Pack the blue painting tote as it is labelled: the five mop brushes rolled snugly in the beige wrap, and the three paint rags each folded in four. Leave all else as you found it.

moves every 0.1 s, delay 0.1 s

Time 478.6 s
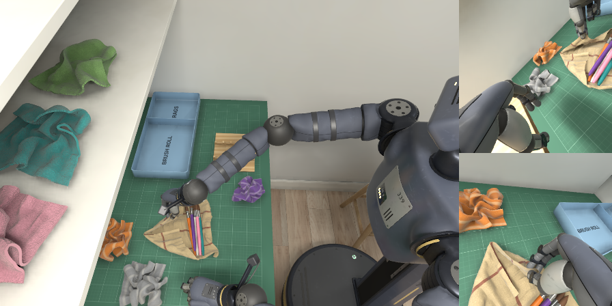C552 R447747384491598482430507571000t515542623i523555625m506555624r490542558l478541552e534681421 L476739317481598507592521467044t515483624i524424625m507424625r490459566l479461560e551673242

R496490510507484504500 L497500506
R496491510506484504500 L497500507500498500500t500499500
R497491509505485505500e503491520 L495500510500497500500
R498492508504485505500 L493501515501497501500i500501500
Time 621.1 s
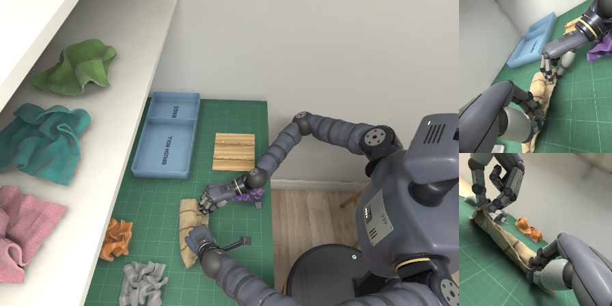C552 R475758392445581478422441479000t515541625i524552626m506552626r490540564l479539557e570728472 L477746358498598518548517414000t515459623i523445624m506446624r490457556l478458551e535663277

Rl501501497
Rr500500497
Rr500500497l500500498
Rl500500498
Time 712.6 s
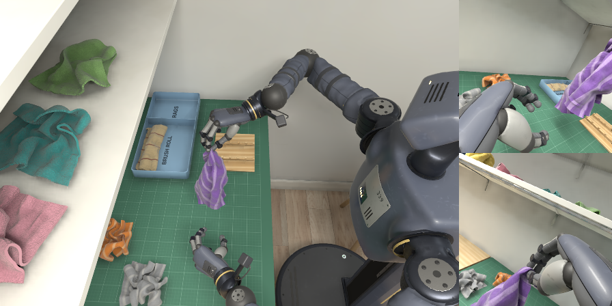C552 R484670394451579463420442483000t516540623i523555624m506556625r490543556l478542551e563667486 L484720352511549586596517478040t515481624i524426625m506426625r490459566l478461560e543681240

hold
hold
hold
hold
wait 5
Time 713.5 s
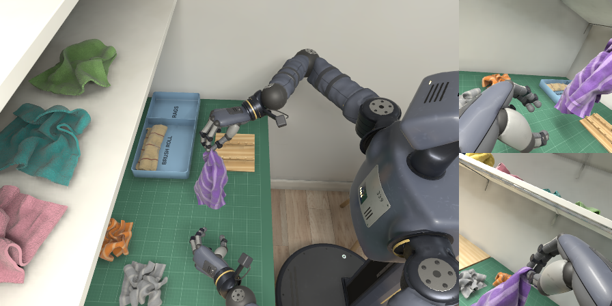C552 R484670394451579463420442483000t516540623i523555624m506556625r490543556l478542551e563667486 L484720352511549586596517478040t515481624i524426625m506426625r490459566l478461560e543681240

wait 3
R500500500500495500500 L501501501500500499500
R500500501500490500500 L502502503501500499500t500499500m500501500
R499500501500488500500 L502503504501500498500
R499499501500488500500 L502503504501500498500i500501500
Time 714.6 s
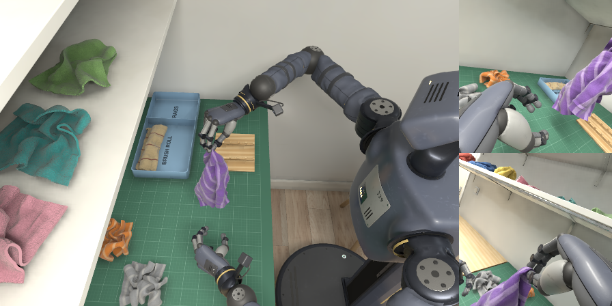C552 R484670394462579452427443463000t516540623i523555624m506556625r490543556l478542551e567666488 L485722354512546588597514479038t515480624i524427625m506427625r490459566l478461560e543683241

R499500501500488500500 L502503504502501498500
R499500500499488500500 L502503503502500498500t500498500
R499500500500489500500 L502503503t500499500
R500500500500489500500 L502503503501500499500
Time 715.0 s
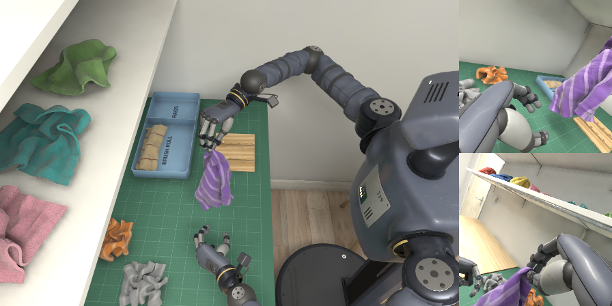C552 R484670394471579446434442451000t516540623i523555624m506556625r490543556l478542551e567666488 L486723355515544589597512478037t515480624i524427625m506427625r490459566l478461560e542685242

R500499500500488500500 L502503503501500498500i500501500
R499500500500488500500 L502503503501500498500t500499500i499500500
R499500501500488500500 L502503504502500498500i500501500m500501500
R499500500500488500500 L502503504
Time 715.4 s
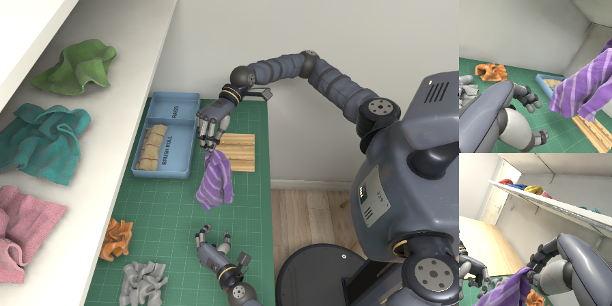C552 R484670394480579442444443441000t516540623i523555624m506556625r490543556l478542551e563670486 L487725357515542589597510479036t515479625i524427625m506427625r490459566l478461560e542687243

R499500500500488500500 L502502503501500498500
R500500500500488500500e489503493 L502502503501500498500t500499500
R500500500500489500500 L502503503502501498500i500501500
R499500500500489500500 L502503503i499500500
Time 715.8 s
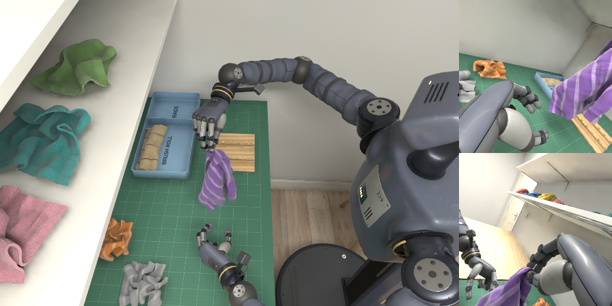C552 R484670394491579439455442432000t516540623i523555624m506556625r490543556l478542551e558673483 L488726358517540590597507479035t515478625i524428625m506428625r490459566l478461560e542689243

R499500500500488500500 L502503503501500498500i500501500m500501500
R499500500500488500500 L501503504501500498500t500499500
R499500500500489499500 L502503504502500498500
R499500500500489499500 L502503503
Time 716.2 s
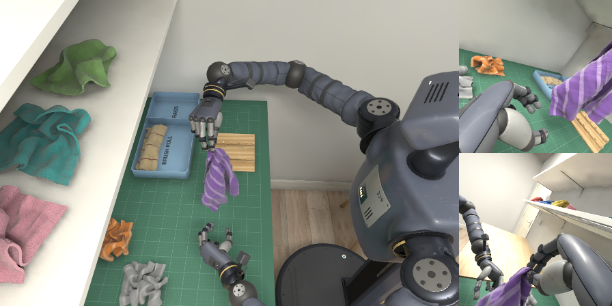C552 R484670394501579439468442425000t516540623i523555624m506556625r490543556l478542551e552674478 L489727360518538591597505478033t515477625i524429625m506429625r490459566l478461560e542691245

R499499499500489500500 L502503503501500498500i500501500
R499499499501488500500 L502503503501500498500t500499500i499500500
R499500500501488500500 L502503503502500498500i500501500m500501500
R499500500500489500500 L502503503
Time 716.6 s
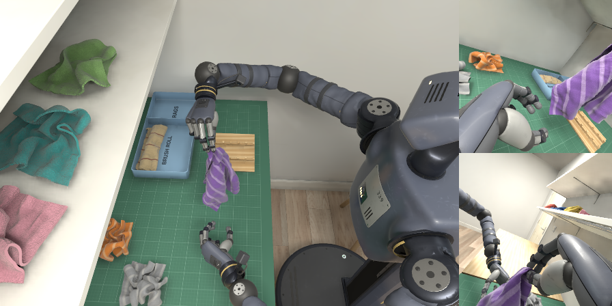C552 R484670394512579440481443420000t516540623i523555624m506556625r490543556l478542551e546675473 L489728361519535592598503478032t515477625i524430625m506429625r490459566l478461560e542693245

R499500499500489500500 L502502504501500498500
R499500499500488500500 L502502504501500498500t500499500
R499500500500488500500 L502503504502501498500
R499500500500490500500 L502503503
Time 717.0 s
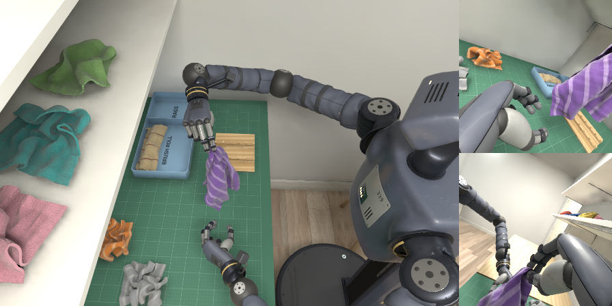C552 R484670394523579443495442418000t516540623i523555624m506556624r490543556l478542551e539674466 L490729363520533592598501478030t515476625i524430625m506430625r490459566l478461560e542695246

R500499499500494500500
L501500500
hold
L500500500
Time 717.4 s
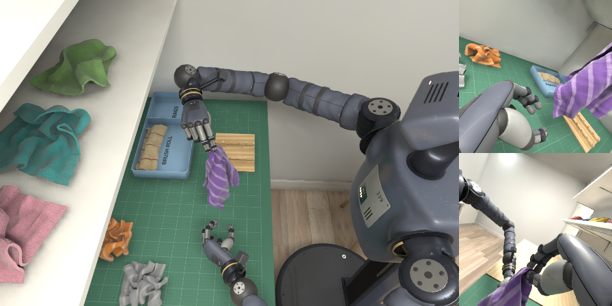C552 R484670394528579445503442418000t516540623i523555624m506556624r490543556l478542551e536673462 L491730364521531593597500477030t515475625i524430625m506430625r490459566l478461560e543696247

hold
hold
R500500500
R500501501
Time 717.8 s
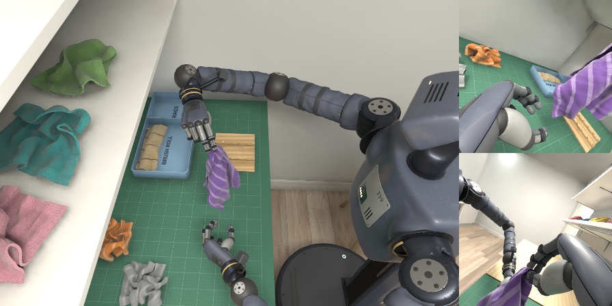C552 R484670394528579445503442418000t516540623i523555624m506556624r490543556l478542551e536673462 L491730364521531593597500478030t515475625i524430625m506430625r490459566l478461560e543696247

hold
hold
hold
R500499500
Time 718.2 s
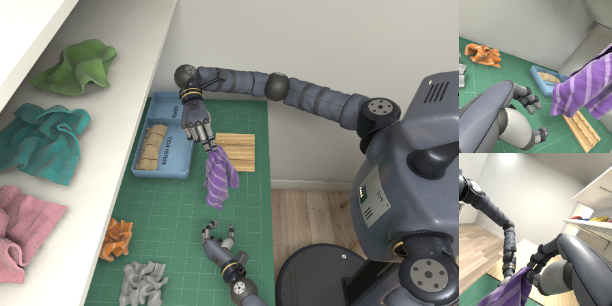C552 R484670394528579445503442418000t516540623i523555624m506556624r490543556l478542551e536674462 L491730364521531593597500478030t515475625i524430625m506430625r490459566l478461560e543696247

Re500497501
hold
R500500500
hold
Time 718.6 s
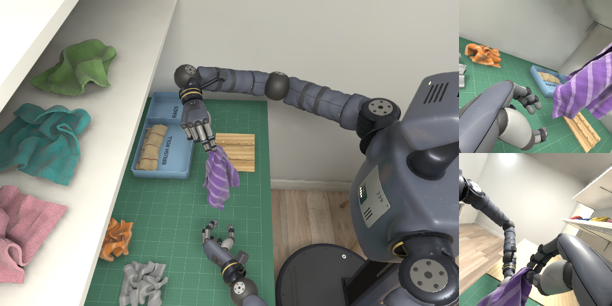C552 R484670394528579445503442418000t516540623i523555624m506556624r490543556l478542551e536673462 L491730364521531593597500477030t515475625i524430625m506430625r490459566l478461560e543697247

hold
hold
hold
hold
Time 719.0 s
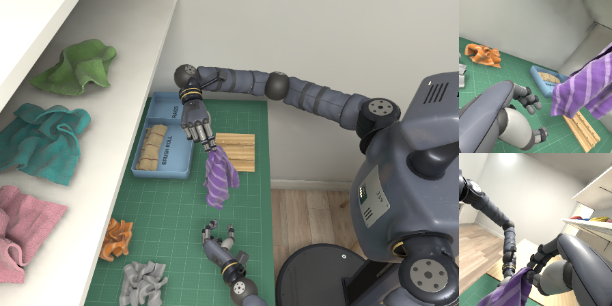C552 R483670394528579445503442418000t516540623i523555624m506556624r490543556l478542551e536673462 L491730364521531593597500478030t515475625i524430625m506430625r490459566l478461560e543696247

hold
hold
hold
hold
hold
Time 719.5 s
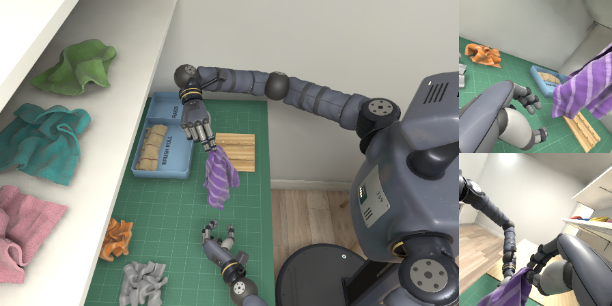C552 R484670394528579445503442418000t516540623i523555624m506556624r490543556l478542551e536673462 L491730364521531593597500478030t515475625i524430625m506430625r490459566l478461560e543696247

hold
hold
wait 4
L500500501501500499500
L497500504502503495500i500501500m500501500
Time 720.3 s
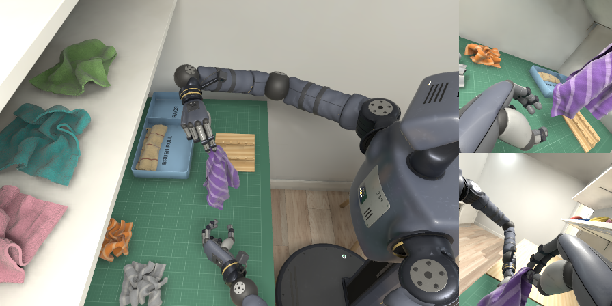C552 R484670394528579445503442418000t516540623i523555624m506556624r490543556l478542551e536673462 L491730364521531593597500478030t515475625i524430625m506430625r490459566l478461560e543696247

L494500507504505491500t500499500i500499500m501500500
L492500509505507489500i500501500m500501500e482488514
L492500510505507488500i500499500e480486516
L491498510505507489500t500495499i500502500m500502500r500500499l500500499
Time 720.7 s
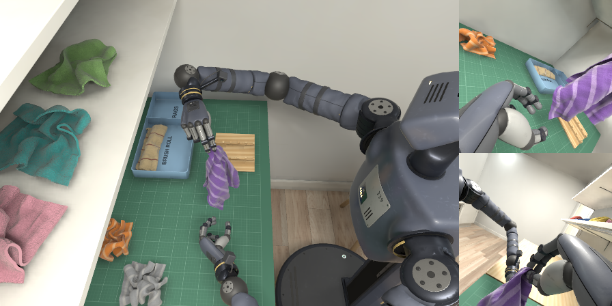C552 R483670394528579445503442418000t516540623i523555624m506556624r490543556l478542551e536673462 L489730367532522592595489469029t515475625i524430625m506431625r490459566l478461560e538694251

L492500509505507488500t500499500i500502500r500501500l501500500
L492500509505507488500t500496499
L494500509504506489500t500502500r500500501e485491518
L498500509502504494500e489494514
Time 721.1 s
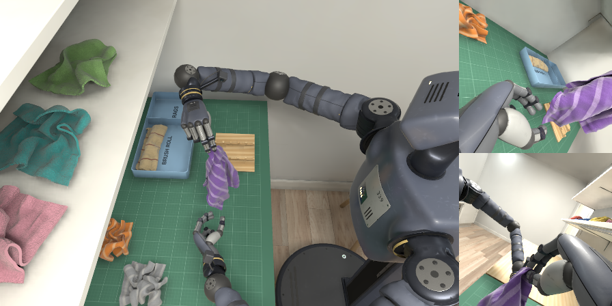C552 R484670394528579445503442418000t516540623i523555624m506556624r490543556l478542551e536673462 L486729371545508589587475458024t515472624i524432625m506433625r490460566l479461560e530690259

L502500509e495500508
L505501509e499503504
L505501508e499503503
L505501508e499503503
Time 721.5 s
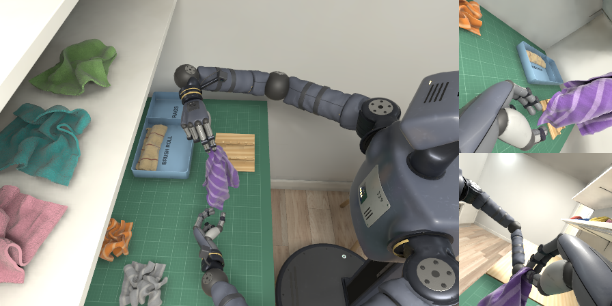C552 R484670394528579445503442418000t516540623i523555624m506556624r490543556l478542551e536673462 L486729375547505588586473456026t515474624i524432625m507433625r490460566l479461560e528689263

L505500509e500504503
L505500509e499503504
L505500508e499502504
L505500508e499502504
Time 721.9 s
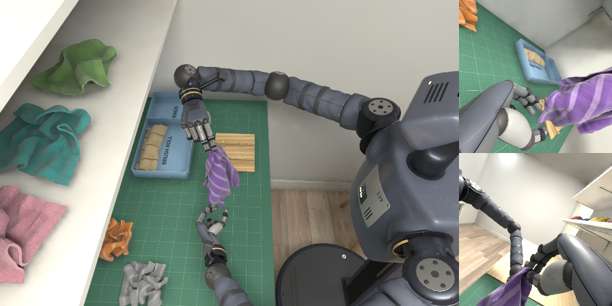C552 R483670394528579445503442418000t516540623i523555624m506556624r490543556l478542551e536673462 L489730379547506588586473456026t515474624i524432625m507433625r490460566l479461560e527690264

L504500508e499503504
Le499502502
L501500502
hold
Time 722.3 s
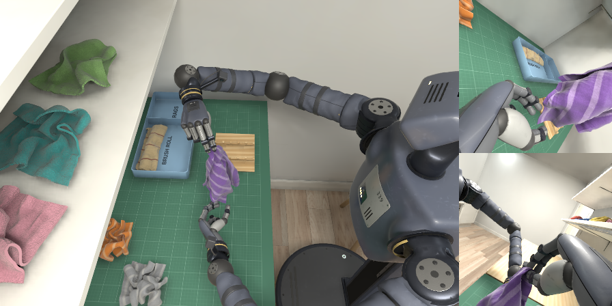C552 R483670394528579445503442418000t516540623i523555624m506556624r490543556l478542551e536673462 L490730381547506588586473456026t515474624i524432625m507433625r490460566l479461560e527691266

hold
hold
hold
hold
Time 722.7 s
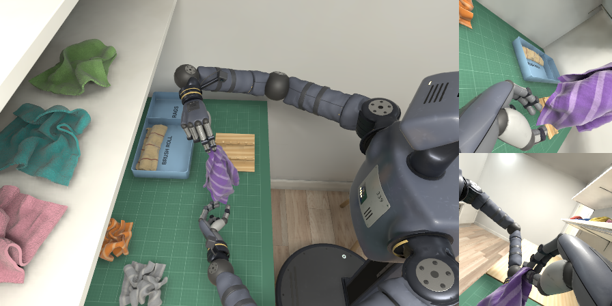C552 R484670394528579445503442418000t516540623i523555624m506556624r490543556l478542551e536673462 L490730381547506588586473456026t515474624i524432625m507433625r490460566l479461560e527691266

hold
hold
hold
hold
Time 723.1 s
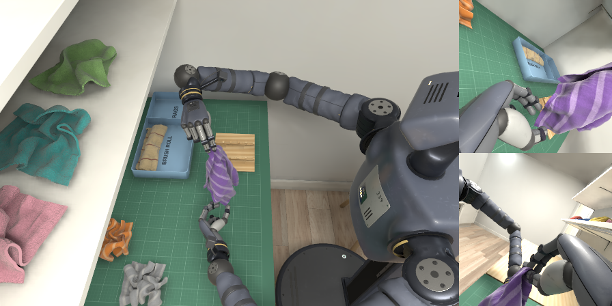C552 R484670394528579445503442418000t516540623i523555624m506556624r490543556l478542551e536673462 L490730381547506588586473456026t515474624i524432625m507433625r490460566l479461560e527691266

hold
hold
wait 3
L500501501
L500502501
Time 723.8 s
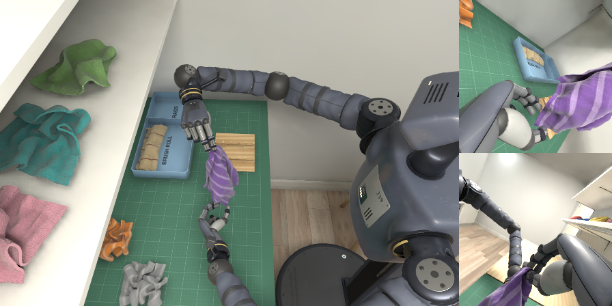C552 R483670394528579445503442418000t516540623i523555624m506556624r490543556l478542551e536673462 L490730381547506588586473456026t515474624i524432625m507433625r490460566l479461560e527691266

L500503502
L500503502
L500503502
L500503502
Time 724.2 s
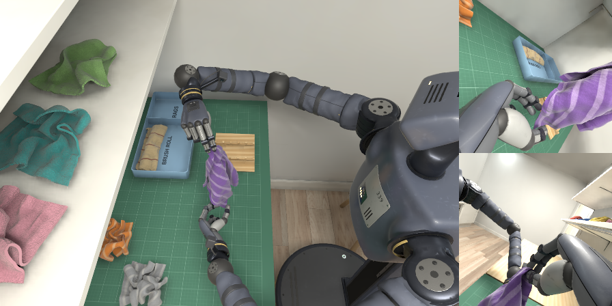C552 R483670394528579445503442418000t516540623i523555624m506556624r490543556l478542551e536673462 L490731382547506588586473456026t515474624i524432625m507433625r490460566l479461560e527692267

hold
hold
hold
hold
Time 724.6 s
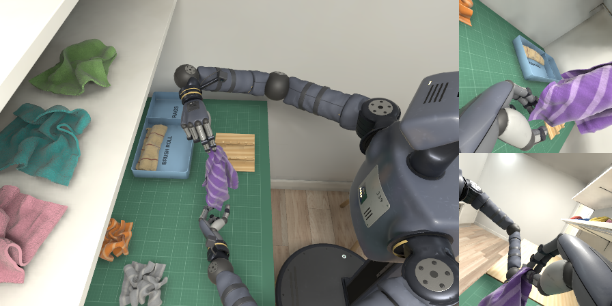C552 R483670394528579445503442418000t516540623i523555624m506556624r490543556l478542551e536673462 L490732383547506588586473456026t515474624i524432625m507433625r490460566l479461560e527693267

hold
hold
hold
Lt500499500i500501500m500501500
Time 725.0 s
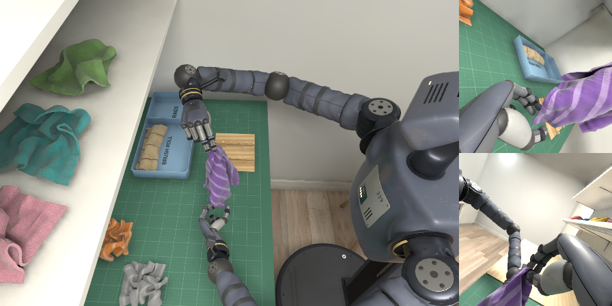C552 R483670394528579445503442418000t516540623i523555624m506556624r490543556l478542551e536673462 L490732383547506588586473456026t515474624i524432625m507433625r490460566l479461560e527693267

Lt500497500
Lt499500500
L500499500t500498500i500501500m500501500
Lt500501500
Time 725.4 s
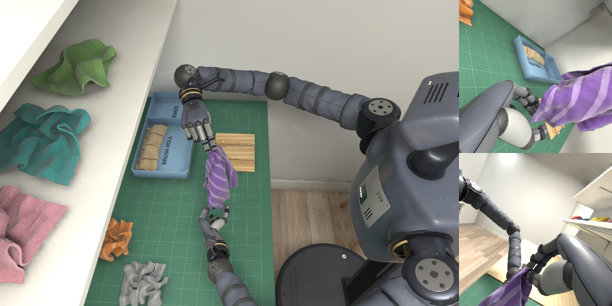C552 R483670394528579445503442418000t516540623i523555624m506556624r490543556l478542551e536673462 L490732383547506588586473456024t515472624i524433625m506433625r490460566l479461560e527693267

Lt500498500
Lt500494499i500503499m500503499r500500498l500500499
L500499499t501489498i499505499m500505499r500500497l500500497
Lt500501500i500499500m499500500r500500501l500501500
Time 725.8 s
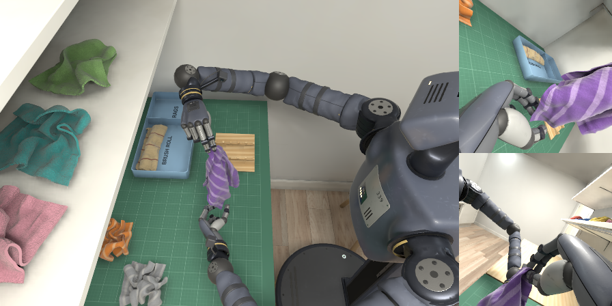C552 R483670394528579445503442418000t516540623i523555624m506556624r490543556l478542551e536673462 L490732383547506588586473456021t515471624i524434625m506435625r490460566l479461560e527693267

Lt500499500i500501500m500501500r500500501l500500501
Lt499503501i501501501m500501501r500500502
Lt500499500i500500501m500501500
L500499500t500502501m500500501
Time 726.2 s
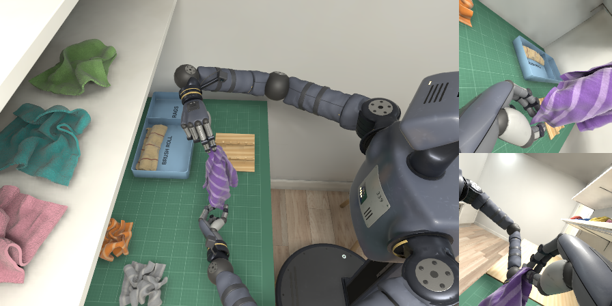C552 R484670394528579445503442418000t516540623i523555624m506556624r490543556l478542551e536673462 L490731382547506588586473456016t515468624i524437625m506437625r490460566l479461559e527693267

Lt500499500i500501500m500501500
Lt500495499i500503499m500503499r500500499l500500499
Lt500500501i500502500m500501500r500499500l501500500
Lt500497499i500502499m500502499r500500499
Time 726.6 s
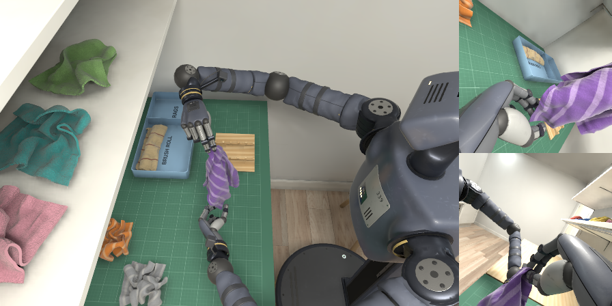C552 R484670394528579445503442418000t516540623i523555624m506556624r490543556l478542551e536673462 L490731382547506588586473456014t515467624i524438625m506438625r490460566l479461559e527692267

Lt500503501i500499501m500499501r500500501
Lt500496499i500502500m500502500r500500499
L501499500t500499501i500503501r500500501
Lt500497499i500502499r500500499
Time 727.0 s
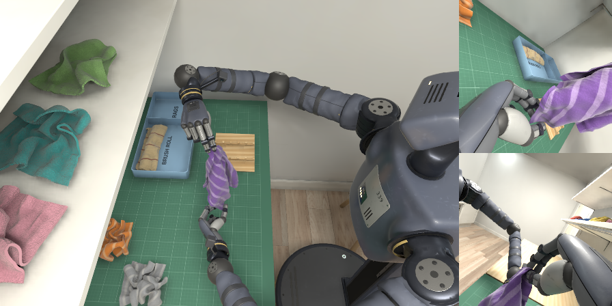C552 R483670394528579445503442418000t516540623i523555624m506556624r490543556l478542551e536673462 L490731382547506588586473456012t515466624i524438626m506439625r490460566l479461560e527692267

L500499499t500501501i500502500r500500501
Lt500501500
Li500499500
Lt500495498i500503499m500502499r500500499l500500499
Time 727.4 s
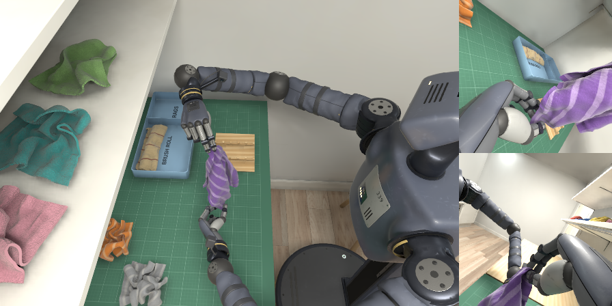C552 R484670394528579445503442418000t516540623i523555624m506556624r490543556l478542551e536673462 L490731382547506588586473456009t515465624i524441626m506441625r490460566l479461560e527692267

L500499500t500497500i500503500m500503500r500500499l499500500
Lt500497500i500502500m500501500
Lt501495498i499503499m500502499r500500498l500500498
Lt500501500i500501500m500499500r500500501l501500500
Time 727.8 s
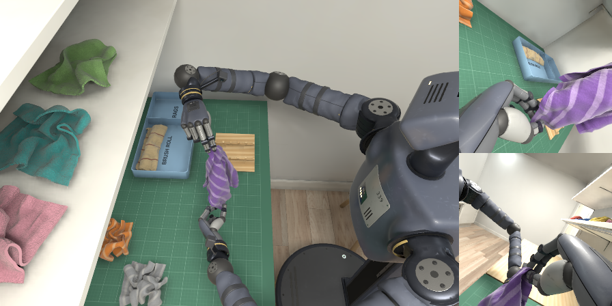C552 R483670394528579445503442418000t516540623i523555624m506556624r490543556l478542551e536673462 L490731382547506588586473456003t515462624i524444625m506443625r490460566l478461559e527692267

Lt500498500i500502500m500501500r500500499l501500500
L501499500t500495499i500503499m500503499r500499498l500500498
Lt501491497i499504498m500505498r500500497l500500497
L500499500i499504498r500500497
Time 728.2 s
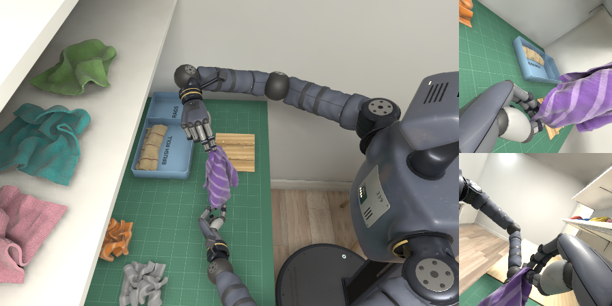C552 R483670394528579445503442418000t516540623i523555624m506556624r490543556l478542551e536673462 L490731382547506588586473456000t515460623i524446625m506444624r490460565l479461559e527692266

Li499504499r500500497l501499498
Lr500500497l501499498
Lr500500497l501499498
Lr500500497l500500498
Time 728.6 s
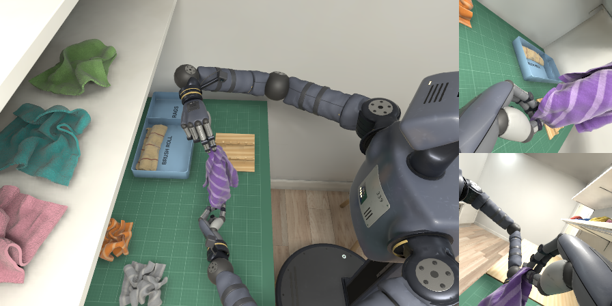C552 R483670394528579445503442418000t516540623i523555624m506556624r490543556l478542551e536673462 L490730382547506588586473456000t515459623i523446625m506445624r490459561l479460555e527692266

Ll500500498
Lr500499498l500500498
Ll500499498
Lr499499498
Lr499499499
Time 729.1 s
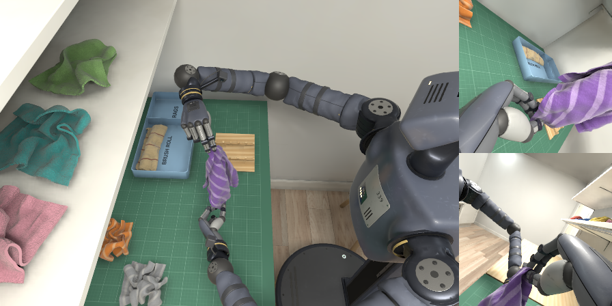C552 R483670394528579445503442418000t516540623i523555624m506556624r490543556l478542551e536673462 L490730382547506588586473456000t515459623i523446625m506445624r490459557l479459551e527692266

Lr499499499l500499499
Lr500498499
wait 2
R500503506502505499500 L499491494496500505500
R501507512504510497500 L498482488492500510500
R502509516504512496500 L497478486490500513500e495459487
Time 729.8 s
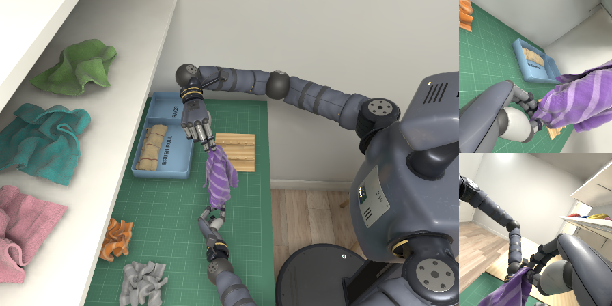C552 R483671396526580446498444417000t516540623i523555624m506556624r490543556l478542551e537673463 L489728380546511588587475457000t515459623i523446625m506445624r490457556l478458551e526690265

R502509516503512496500 L498479486489500513500e496458489
R500509515504512496500 L497480486489500513500
R500509514504512496500 L497480486490500512500
R501509514504512497500 L497479486490501512500
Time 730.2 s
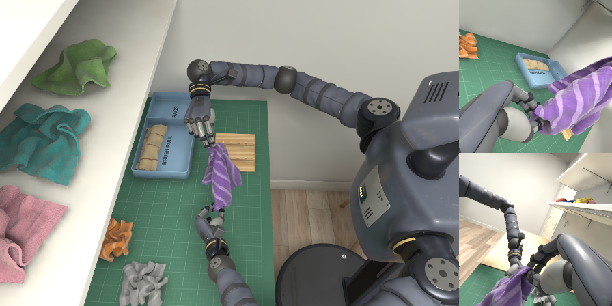C552 R483675403522581446480450416000t516540623i523555624m506556624r490543556l478542551e544674472 L488720374542534584591486461000t515459623i523446625m506445624r490457556l478458551e525673260

R501509515504512497500 L498479487489501513500
R501508516504512496500 L498480487489500513500
R501509514503512496500e517495514 L498480488490500512500
R500515508501512493500 L497478492490498511500
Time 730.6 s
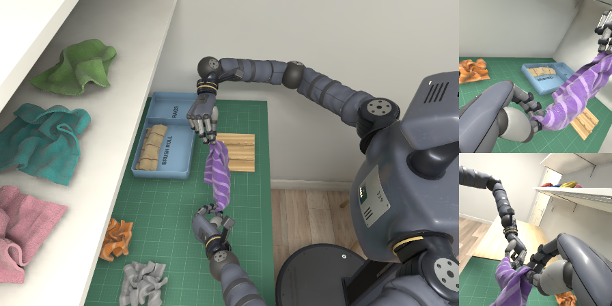C552 R484679409516583447462456419000t516540623i523555624m506556624r490543556l478542551e552674478 L486712368533554578592497462000t515459623i523446625m506445624r490457556l478458551e526656257

R499521502499513489500 L498476497491496511500
R498525500498513488500 L498476499491495511500
R498525500498512488500 L498476500491495511500e508464509
R499524500498512488500 L498475500491494511500e509467509
